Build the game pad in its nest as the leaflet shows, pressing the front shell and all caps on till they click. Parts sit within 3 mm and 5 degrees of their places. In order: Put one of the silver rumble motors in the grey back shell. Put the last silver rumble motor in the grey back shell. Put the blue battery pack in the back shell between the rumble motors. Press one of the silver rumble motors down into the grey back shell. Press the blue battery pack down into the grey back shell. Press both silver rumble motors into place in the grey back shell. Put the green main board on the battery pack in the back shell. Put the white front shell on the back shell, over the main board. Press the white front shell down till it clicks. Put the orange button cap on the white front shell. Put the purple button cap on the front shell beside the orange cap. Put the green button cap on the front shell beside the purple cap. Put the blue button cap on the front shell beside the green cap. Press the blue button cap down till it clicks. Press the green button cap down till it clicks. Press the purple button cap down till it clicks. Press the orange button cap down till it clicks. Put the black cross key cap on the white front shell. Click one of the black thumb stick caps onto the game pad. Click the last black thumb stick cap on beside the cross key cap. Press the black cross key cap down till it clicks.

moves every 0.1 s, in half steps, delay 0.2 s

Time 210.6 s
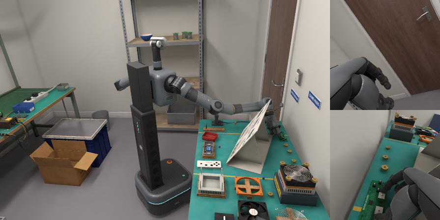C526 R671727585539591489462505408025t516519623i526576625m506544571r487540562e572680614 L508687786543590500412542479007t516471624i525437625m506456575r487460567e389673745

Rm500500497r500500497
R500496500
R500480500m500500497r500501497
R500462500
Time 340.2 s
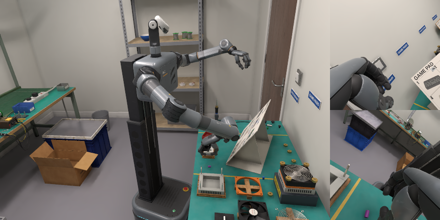C526 R542709523501600497403501525009t517528607i526564608m506544574r487540566e500619491 L628623647523590463435542564013t517468623i525439625m506439624r487460567e530622719

R443494520492464498500t500500499i500498500
R436498524492462498500t501502499i500497499m500500498r500500498
R432500526492464498500t500499500i500501500m500500501r500500501
R437502523492464498500t500499501m500500501r500500501
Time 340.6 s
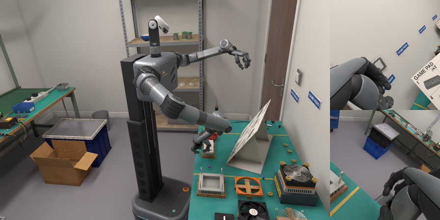C526 R531707527504600492400504498008t517529607i525563608m506544574r487540566e498614488 L627623648523590463435542563013t517468623i525439625m506439624r487460567e530622719

R446502518491464496500i500502501
R460502515491464496500
R472502511491464496500
R487504505493462495500
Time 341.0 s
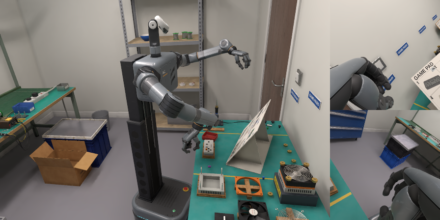C526 R519708531511599487405507471010t517528608i526565609m506544575r487540567e498613488 L627623648523590463435542563013t517468623i525439625m506439624r487460567e530622719

R500504500494462494500
R513502495494464494500
R526502490494464494500
R541502487494464494500
